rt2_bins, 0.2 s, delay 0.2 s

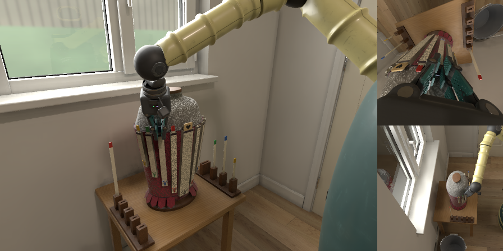R 649 169 359, 29 -22 -93, 52 85 -4, 11. Base. Camera 57 496 627, 75 -56 -35, -60 -80 0

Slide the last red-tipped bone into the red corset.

0 128 128 129 128 128 128 207 128 128 128
